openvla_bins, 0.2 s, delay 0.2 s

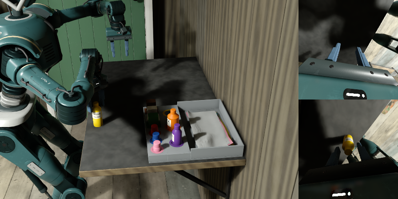R -211 26 1366, 3 87 49, -66 38 -65, 52. L -133 -210 1581, 3 87 50, -99 10 -11, 49. Base. Camera 1608, -3 -87 -50

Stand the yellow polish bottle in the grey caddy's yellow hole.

128 134 132 128 128 128 122 128 128 128 128 128 128 113 128 128 128
